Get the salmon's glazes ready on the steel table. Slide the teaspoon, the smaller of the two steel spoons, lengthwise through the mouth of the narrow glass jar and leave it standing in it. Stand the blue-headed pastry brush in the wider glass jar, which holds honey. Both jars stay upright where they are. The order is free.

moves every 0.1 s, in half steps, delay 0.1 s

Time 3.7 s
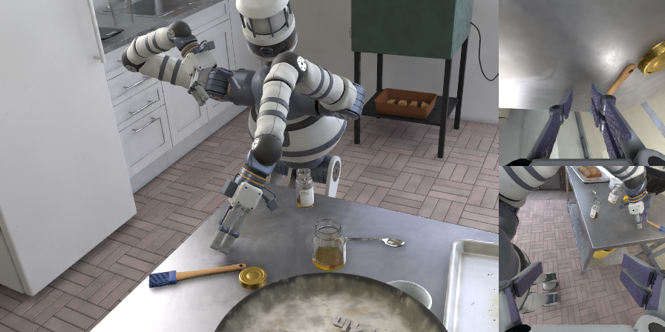C529 R468647619549568445432490427120e395636691 L467688504447576462528473408031e515620586

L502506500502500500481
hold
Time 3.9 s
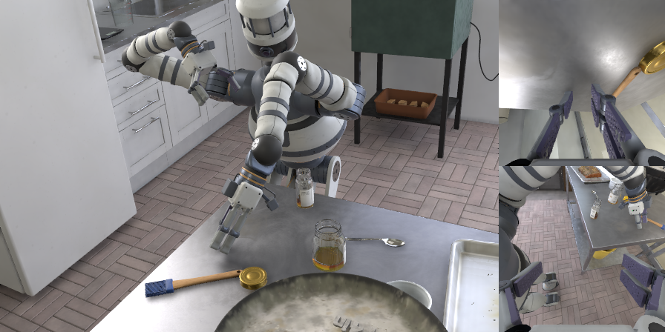C529 R468647619549568445432490427120e395636691 L467688504447576462529474408032e515620586

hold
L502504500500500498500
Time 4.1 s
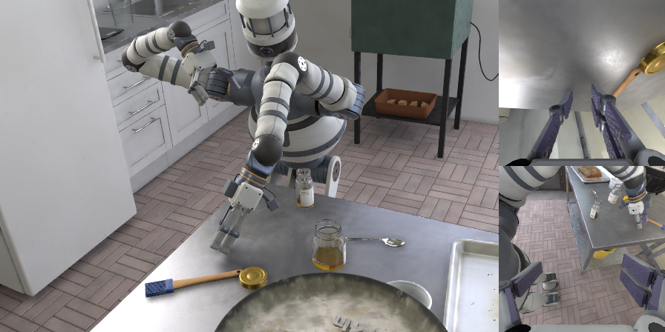C529 R468647619549568445432490427120e395636691 L467688504446576462529474408032e515620586

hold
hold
